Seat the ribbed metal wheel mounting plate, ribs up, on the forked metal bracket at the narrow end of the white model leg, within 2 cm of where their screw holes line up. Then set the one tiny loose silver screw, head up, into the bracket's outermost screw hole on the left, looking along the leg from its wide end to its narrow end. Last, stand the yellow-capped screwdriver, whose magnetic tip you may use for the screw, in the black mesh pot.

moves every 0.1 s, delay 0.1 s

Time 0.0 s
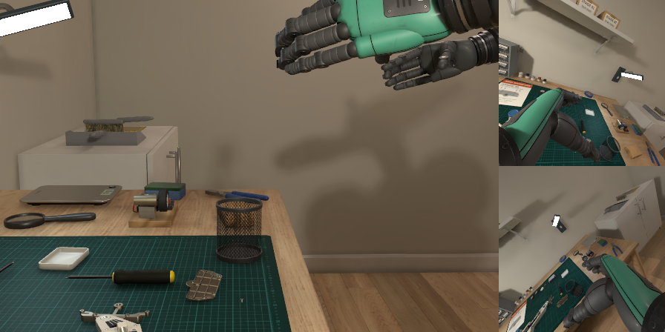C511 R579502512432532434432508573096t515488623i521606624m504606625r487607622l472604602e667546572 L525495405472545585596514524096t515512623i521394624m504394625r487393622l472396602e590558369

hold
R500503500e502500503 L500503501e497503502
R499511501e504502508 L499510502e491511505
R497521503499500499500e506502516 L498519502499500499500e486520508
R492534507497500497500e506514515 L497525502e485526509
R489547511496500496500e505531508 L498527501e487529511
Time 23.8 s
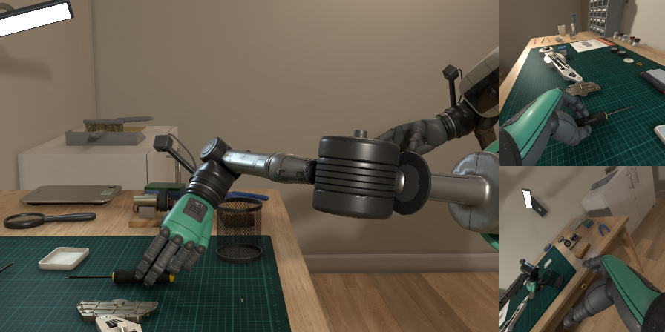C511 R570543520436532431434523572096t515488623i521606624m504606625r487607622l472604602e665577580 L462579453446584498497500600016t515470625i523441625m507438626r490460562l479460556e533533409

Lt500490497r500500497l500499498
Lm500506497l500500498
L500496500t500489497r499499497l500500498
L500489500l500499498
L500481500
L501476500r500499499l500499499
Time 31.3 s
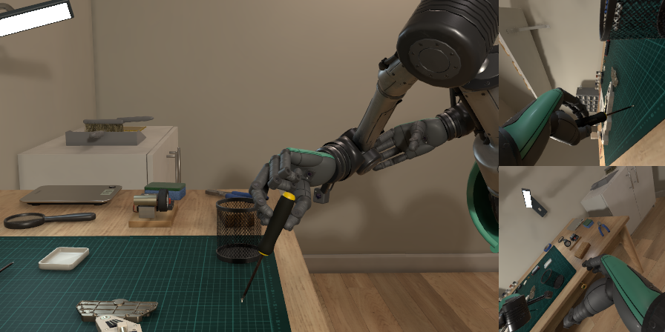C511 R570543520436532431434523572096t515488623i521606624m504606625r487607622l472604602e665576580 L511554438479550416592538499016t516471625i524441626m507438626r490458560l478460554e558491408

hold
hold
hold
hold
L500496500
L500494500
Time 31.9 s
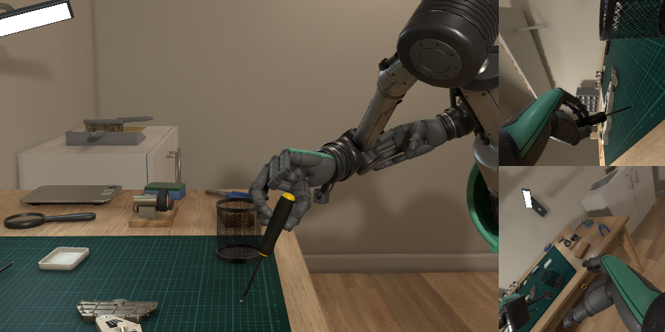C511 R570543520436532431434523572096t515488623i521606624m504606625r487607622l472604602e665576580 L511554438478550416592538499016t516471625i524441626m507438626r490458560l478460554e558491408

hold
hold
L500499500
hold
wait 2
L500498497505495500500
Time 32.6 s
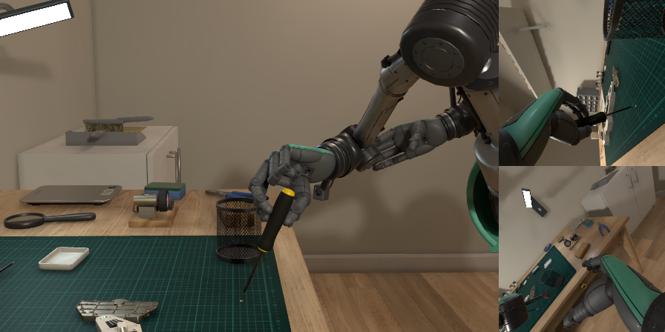C511 R570543520436532431434523572096t515488623i521606624m504606625r487607622l472604602e665576580 L511552438479550416592538499016t516471625i524441626m507438626r490458560l478460554e558491408

L500496493510490500500
L500495488515485499500e504506483
L499494485519482499500e511500484
L500495484521480500500e514499484
L502496484521479500500e516498485
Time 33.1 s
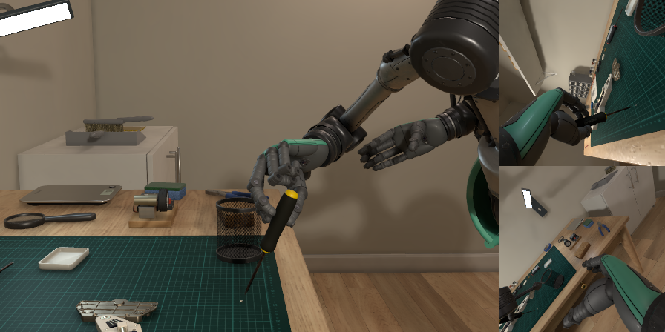C511 R570543520436532431434523572096t515488623i521606624m504606625r487607622l472604602e665576580 L511551434496567426590535526016t516471625i524441626m507438626r490458560l478460554e561493402

L503498484521479499500e514503483
L503499485521480500500e511507479
L505502485521480500500e515503483
L506503485521480499500e517503483
L507504486520480499500
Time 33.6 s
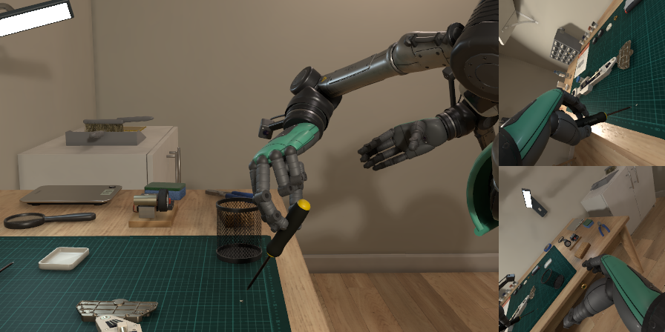C511 R570543520436532431434523572096t515488623i521606624m504606625r487607622l472604602e666576580 L514552427518591463571514569016t516471625i524441626m507438626r490458560l478460554e569494392

L508507488520480499500
L509508489521479499500
L510508490521479499500
L510509491520480500500
L511510492520480500500
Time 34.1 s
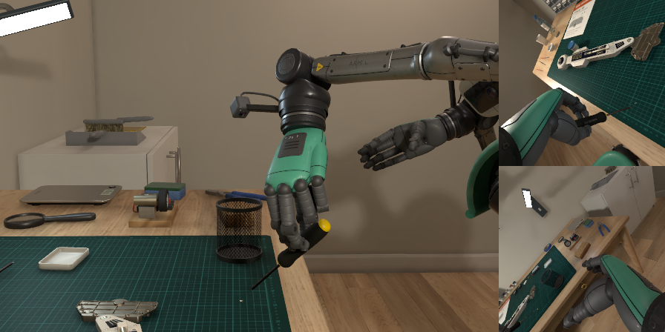C511 R570543520436532430434523572096t515488623i521606624m504606625r487607622l472604602e666576580 L519556422525596510538480590016t516471625i524441626m507438626r490458560l478460554e577502380

L512512495521480499500e523519480
L512513496521480499500e525519482
L511514497520480499500e526520484
L511513499518482499500e523525484
L509511500514486499500e518523487
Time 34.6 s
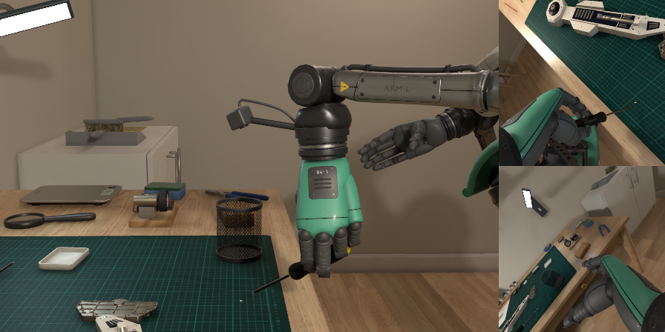C511 R570543520436532431434523572096t515488623i521606624m504606625r487607622l472604602e666577580 L524563421512583554504445583016t516471625i524441626m507438626r490458560l478460554e591512370

L506507500509491500500e513518491
L503503500504496500500e506511495
hold
hold
L500499500500500500500
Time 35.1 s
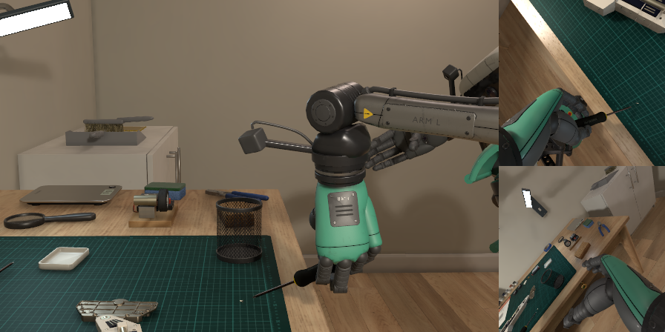C511 R570543520436532431434523572096t515488623i521606624m504606625r487607622l472604602e665577580 L527566422503573568492433573016t516471625i524441626m507438626r490458560l478460554e597520365

hold
hold
L498501499
L495502498
L494502498
L494502499
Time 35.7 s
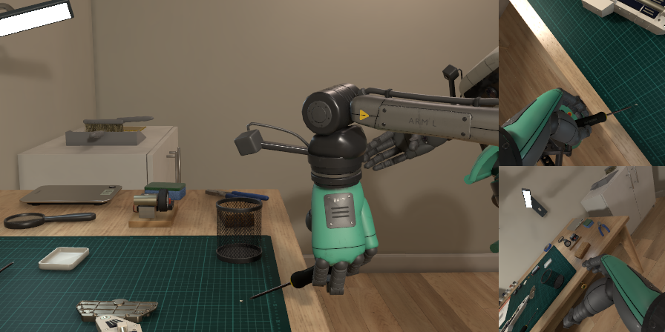C511 R570543520436532431434523572096t515488623i521606624m504606625r487607622l472604602e665577580 L525566421503573568492432573016t516471625i524441626m507438626r490458560l478460554e596520365

L496501500
L498501500
hold
hold
L500499500
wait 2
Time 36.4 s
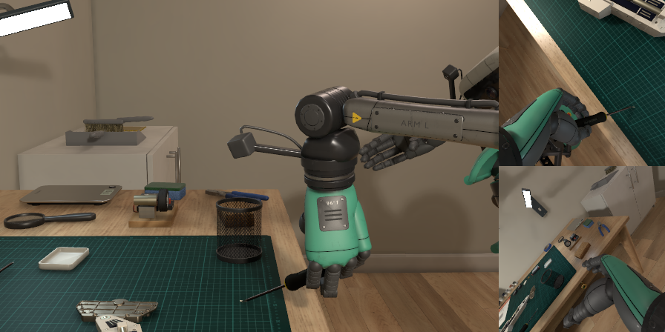C511 R570543520436532431434523572096t515488623i521606624m504606625r487607622l472604602e665577580 L524567421503573568491433573016t516471625i524441626m507438626r490458560l478460554e594520366

hold
hold
L500500501
hold
L500499501
L499499501
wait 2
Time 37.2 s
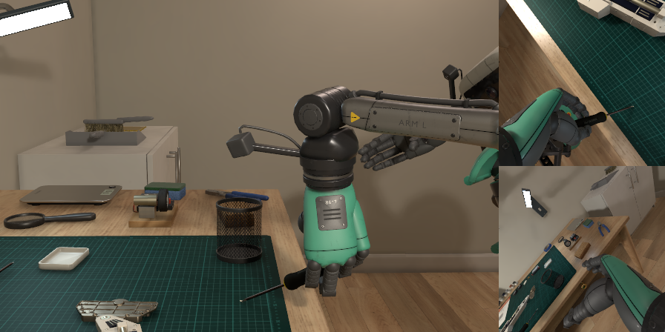C511 R570543520436532431434523572096t515488623i521606624m504606625r487607622l472604602e665577580 L523567422503573568491433573016t516471625i524441626m507438626r490458560l478460554e594520366

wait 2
L500498500
L500497500
L500496500
L500496500
hold
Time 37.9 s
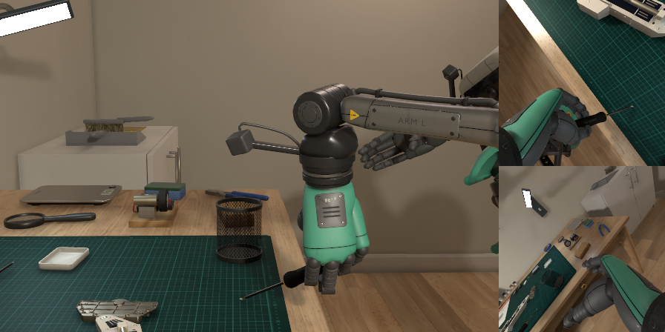C511 R570543520436532431434523572096t515488623i521606624m504606625r487607622l472604602e665577580 L523566422503573568492433573016t516471625i524441626m507438626r490458560l478460554e593520366

hold
hold
L494492499496504500500
L487483497491509501500
L478477496485514501500
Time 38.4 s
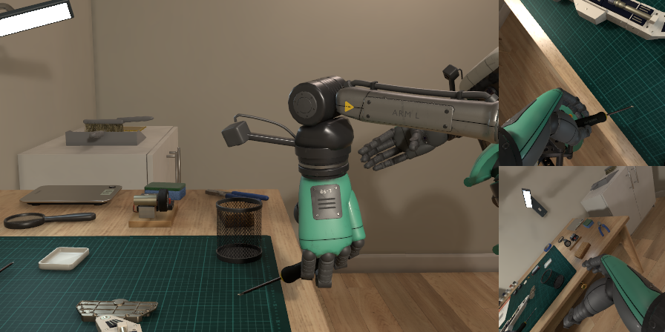C511 R570543520436532431434523572096t515488623i521606624m504606625r487607622l472604602e665577580 L522564422504575566493434575016t516471625i524441626m507438626r490458560l478460554e591519366

L473473497482518501500e465478519
L470474498481520502500e471464528
L470477499480521502500e478459534
L470479500480521502500e478469533
L469480501480520503500e478480529
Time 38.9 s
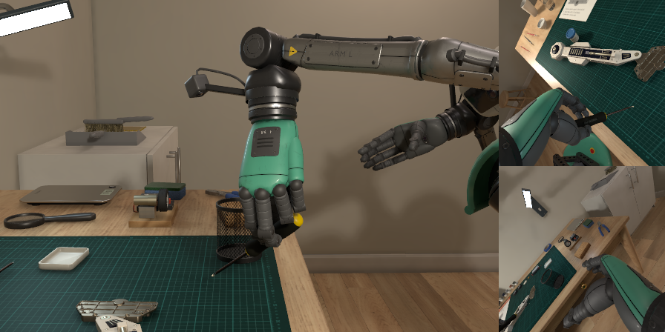C511 R570543520435532431434523572096t515488623i521606624m504606625r487607622l472604602e665576580 L508552418520592534522462590016t516471625i524441626m507438626r490458560l478460554e575505378

L469482502480520503500e480485527
L470485504480520503500e482486527
L470488505480521503500e485487527
L470489506480521503500e485491523
L470490506480520503500e487494521
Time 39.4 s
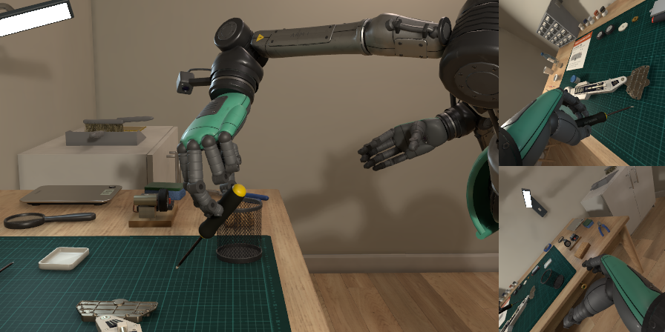C511 R570543520435532431434523572096t515488623i521606624m504606625r487607622l472604602e665577580 L492543418522597488557497582016t516471625i524441626m507438626r490458560l478460554e564496393

L470491506480521503500
L472494507479521503500
L473497508479521503500e489502510
L474500509480521502500e488506505
L475503509480521502500e489509502
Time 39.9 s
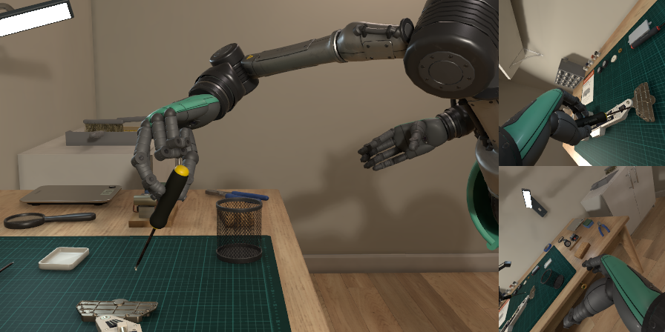C511 R570543520436532431434523572096t515488623i521606624m504606625r487607622l472604602e665576580 L475539421506584447583525550016t516471625i524441626m507438626r490458560l478460554e558494403

L476504509480521503500e491508501
L475506509480521503500e492507501
L476511507482519502500e493505503
L478516505484516502500
L486517504490511501500
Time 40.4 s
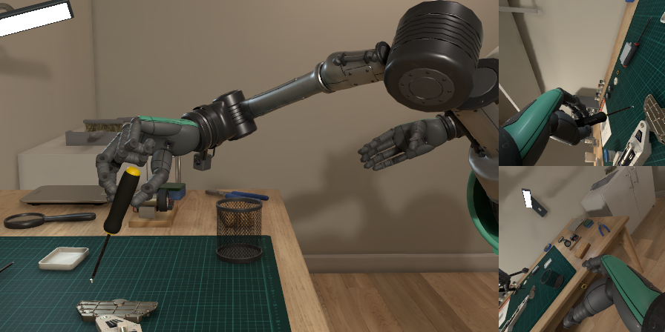C511 R570543520436532431434523572096t515488623i521606624m504606625r487607622l472604602e665576580 L459542425477557421593538500016t516471625i524441626m507438626r490458560l478460554e552498405

L494514501496505501500
L499508500
hold
hold
hold
L502503501
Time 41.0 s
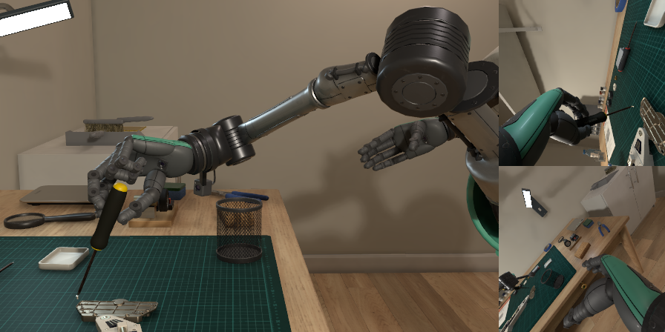C511 R570543520436532431434523572096t515488623i521606624m504606625r487607622l472604602e665577580 L456547426471552420592539491016t516471625i524441626m507438626r490458560l478460554e550500406

L503506502
L502506502
L502505502
L502504502
L501503501
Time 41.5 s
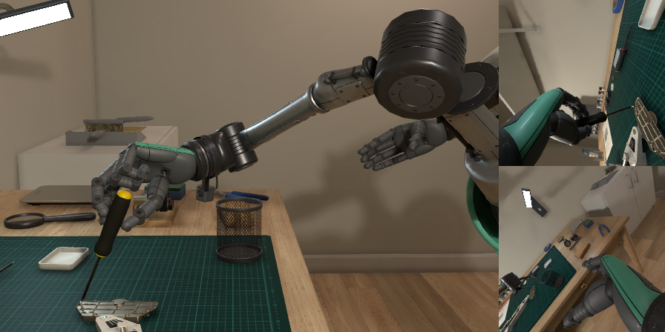C511 R570543520436532431434523572096t515488623i521606624m504606625r487607622l472604602e665577580 L457550427471552420592539491016t516471625i524441626m507438626r490458560l478460554e549500407

L500501500
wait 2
L500500500
L500501499
L500502499
L501502500
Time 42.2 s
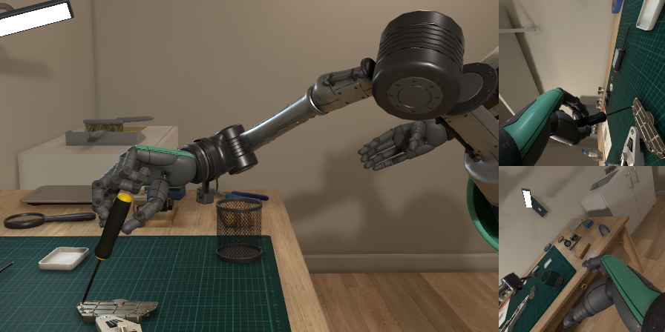C511 R570543520436532431434523572096t515488623i521606624m504606625r487607622l472604602e665577580 L457551427471552420592539491016t516471625i524441626m507438626r490458560l478460554e549501407

hold
hold
hold
L499499500
L498499500
L497500500
